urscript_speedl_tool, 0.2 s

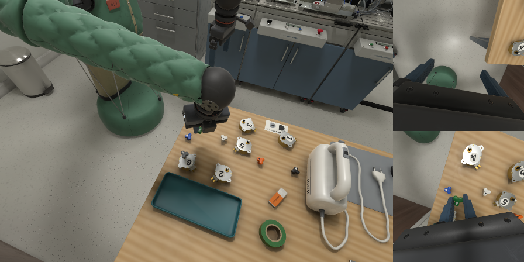R 37 475 358, -6 97 25, 97 0 23, 21. L 108 435 679, 0 100 0, -50 0 -86, 110. Camera 560, 4 81 59, 100 -5 0

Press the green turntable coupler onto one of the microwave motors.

speedl(in_tool([0.068, -0.129, -0.124, 0.00, 0.00, 0.00]), a=5) # right
rq_move(254) # right
speedl(in_tool([-0.002, -0.003, -0.002, 0.00, 0.00, 0.00]), a=5) # left
rq_move(0) # left
